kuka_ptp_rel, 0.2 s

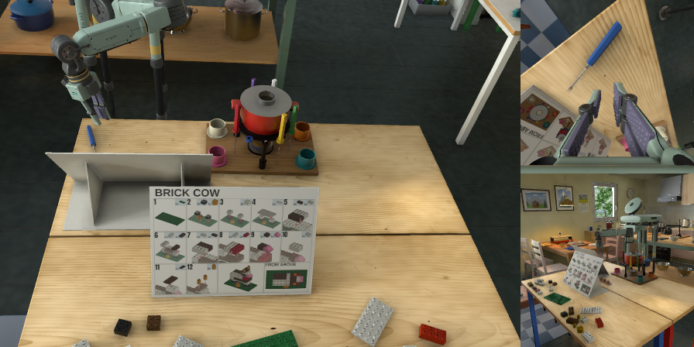R joints -50 110 89 109 82 96 63, 702 12 114, 6 26 -96, -85 51 9, 21. Torso joints 592. Base. Camera 1950 341 1139, -69 12 -71, 8 99 9

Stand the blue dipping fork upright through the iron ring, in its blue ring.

PTP_REL {A1 -0.40, A2 -3.89, A3 -0.84, A4 2.09, A5 0.98, A6 -3.33, A7 14.17}
